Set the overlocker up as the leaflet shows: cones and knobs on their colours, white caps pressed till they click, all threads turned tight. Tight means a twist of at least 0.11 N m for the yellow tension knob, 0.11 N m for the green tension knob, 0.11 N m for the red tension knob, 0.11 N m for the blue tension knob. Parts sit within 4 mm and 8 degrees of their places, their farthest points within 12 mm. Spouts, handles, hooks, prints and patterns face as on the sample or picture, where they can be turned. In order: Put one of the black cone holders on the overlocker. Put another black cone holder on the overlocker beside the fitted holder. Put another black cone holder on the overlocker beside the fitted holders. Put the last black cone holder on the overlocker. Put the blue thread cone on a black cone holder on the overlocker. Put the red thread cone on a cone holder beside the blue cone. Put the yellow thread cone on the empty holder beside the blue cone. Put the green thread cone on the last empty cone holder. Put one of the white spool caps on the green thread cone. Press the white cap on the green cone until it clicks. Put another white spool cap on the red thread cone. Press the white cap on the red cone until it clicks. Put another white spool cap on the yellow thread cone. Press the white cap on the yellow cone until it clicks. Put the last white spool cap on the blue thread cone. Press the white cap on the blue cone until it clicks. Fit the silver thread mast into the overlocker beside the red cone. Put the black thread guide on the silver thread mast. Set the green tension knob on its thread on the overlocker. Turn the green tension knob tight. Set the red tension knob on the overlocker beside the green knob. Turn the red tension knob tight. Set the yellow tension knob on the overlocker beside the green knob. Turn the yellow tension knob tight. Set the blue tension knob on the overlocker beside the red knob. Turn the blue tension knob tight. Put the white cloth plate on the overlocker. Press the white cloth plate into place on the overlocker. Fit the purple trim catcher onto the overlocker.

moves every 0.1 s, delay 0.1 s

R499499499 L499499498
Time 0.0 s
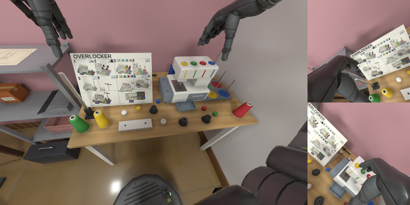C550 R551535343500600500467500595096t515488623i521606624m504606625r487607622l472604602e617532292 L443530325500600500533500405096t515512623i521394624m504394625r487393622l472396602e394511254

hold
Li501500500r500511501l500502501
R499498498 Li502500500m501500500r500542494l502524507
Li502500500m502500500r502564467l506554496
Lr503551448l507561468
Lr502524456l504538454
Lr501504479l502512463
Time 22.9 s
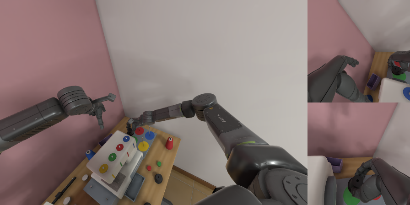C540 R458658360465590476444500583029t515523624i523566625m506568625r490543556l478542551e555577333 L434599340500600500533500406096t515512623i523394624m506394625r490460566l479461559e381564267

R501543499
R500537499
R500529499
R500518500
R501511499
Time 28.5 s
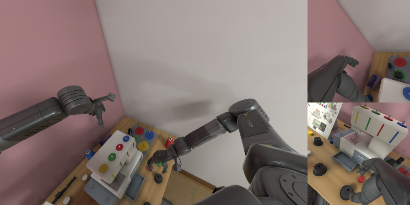C540 R506671302493595470402500521054t515512624i523581625m506581625r490540566l479539560e592574323 L434599340500600500533500406096t515512623i523394624m506394625r490460566l479461559e381564267

R504526495
R500513499
hold
hold
hold
R499505498t500505500i500495500m500496500
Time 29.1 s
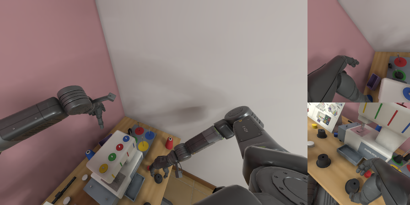C540 R507680300494595470402500519054t515512624i524581625m506581625r490540566l479539560e591582321 L434599340500600500533500406096t515512623i523394624m506394625r490460566l479461559e381564267

R499511498
R499514499t500505500i500495500m500496500
R499515499t500504500i500495500m500496500
R499512499t500504500i500495500m500496500
R500509499t500504500i500496500m500496500
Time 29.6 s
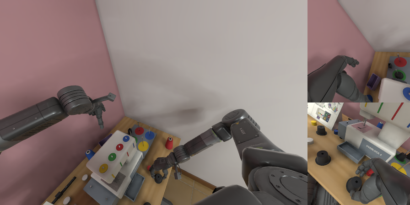C540 R507686300494595470402500519043t515517624i523575625m506576625r490540566l479539560e589587320 L434599340500600500533500406096t515512623i523394624m506394625r490460566l479461559e381564267

Rt500504500i500496500m500496500
Rt500504500i500496500m500496500
R500499499t500504500i500496500m500496500
Rt499500500i500501500m500496501
Ri500501500m500496501
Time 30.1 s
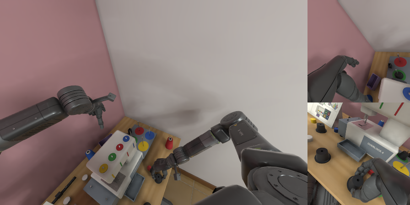C540 R507689300494595470402500519033t515522625i524569625m506570625r490540566l479539560e588589319 L434599340500600500533500406096t515512623i523394624m506394625r490460566l479461559e381564267

Rt500505499i500498500m500500499
Rt501511498i500495499m500498498r500501498l500501498
R500498499r500500497l501500497
R500489499t501508499l501500497
R499479501501501500500t501508498i499495499m500497499r500500497l501500497
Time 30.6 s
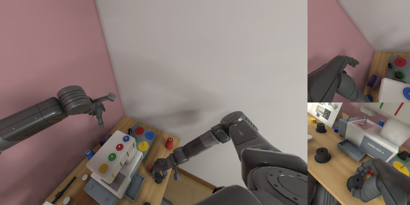C540 R507688300494595470402500519031t515523624i524569625m506569625r490540564l479539558e589587320 L434599340500600500533500406096t515512623i523394624m506394625r490460566l479461559e381564267

R497475507501505499500t501510498i499494499m500496499r500500497
R493474515500509500500r500500497l500500498
R489474524500513500500i499493499m500495499r500500497l500500498
R486474530500517500500t501511498l500500498
R485473533500518500500r500501497l500501498e506498496
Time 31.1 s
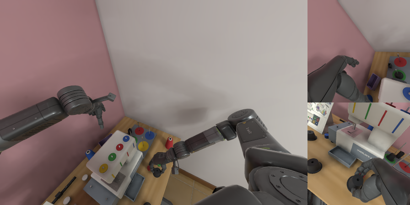C540 R503675308490596472406500535030t515524624i524569626m506569625r490540560l479539554e595584317 L434599340500600500533500406096t515512623i523394624m506394625r490460566l479461559e381564268

R485472533500519500500l500501498e503498498
R484472533500519500500r500501498
R485473533500519500500t501512497i499493498r500501499l500501499
R485473532500518500500r500501499l500501499
R485472533501519500500t501513497m500495498
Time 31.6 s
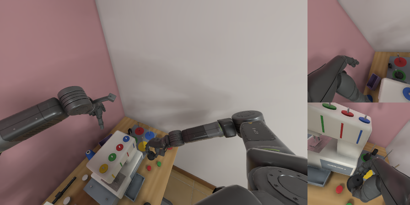C540 R495662325482595476422500562030t515524624i524569626m506569625r490541557l478541552e595584317 L434599340500600500533500406096t515512623i523394624m506394625r490460566l479461559e381565267

R484472533501519500500r499501499
R484473532500518500500t502514497i499492498m500494498
R485475532500518500500r500502499
R485478533501519500500
R485486533501519500500
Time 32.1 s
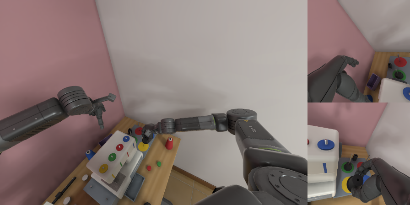C540 R487648344474595484448501586030t515524624i524569625m507569625r490542556l478541551e589584321 L434599340500600500533500406096t515512623i523394624m506394625r490460566l479461559e381564267

R484494532500518500500
R484497532501519500500
R485497532501519500500
R485498531501518500500
R485498532501518500500
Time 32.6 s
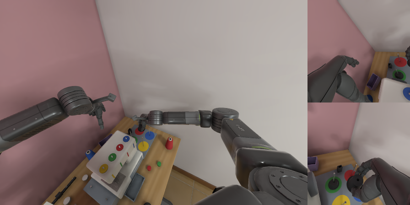C540 R478644362471595494482500598030t515524624i524569625m507569625r490543556l478541551e575587326 L434599340500600500533500406096t515512623i523394624m506394625r490460566l479461559e381564267

R485498532500519500500
R485497531500518500500
R487499526501515500500
R491504518501511500500
R496511509501506500500
